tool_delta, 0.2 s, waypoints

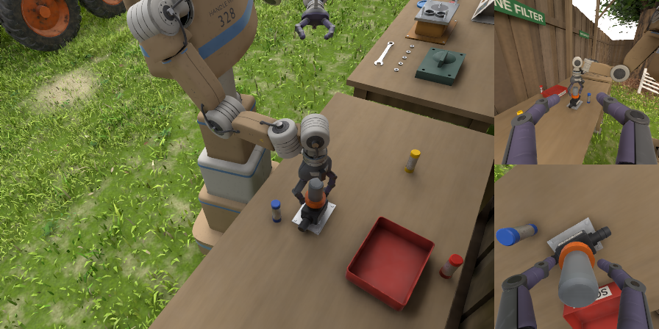R 111 761 555, 4 100 -2, 92 -3 39, 66, tips 0 -42 146, 0 41 147. L 162 518 999, -13 7 -99, -99 -6 13, 57, tips 0 39 146, 0 -34 147. Base. Camera 1711, -8 74 67, 99 11 0

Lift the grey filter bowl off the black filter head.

R499500497498498553501t500499500i500500500 L500500500500500500482t500490498i500518496
